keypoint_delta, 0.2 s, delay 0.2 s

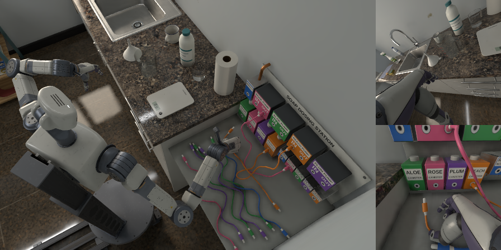R 167 1349 680, -10 81 58, 99 0 16, 32, tips 15 14 124, 15 79 126, 7 44 74, -10 40 65, -21 39 59. L -526 1104 904, 0 100 0, -47 0 -88, 96, tips 15 12 123, 21 -106 124, 4 -106 125, -13 -107 122, -28 -104 102. Base. Camera 1375, -4 87 50, 100 4 0

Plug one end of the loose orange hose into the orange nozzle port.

R498472496496499500504499501t500500500i500500500m500499500r500500500l500500500 L500500500
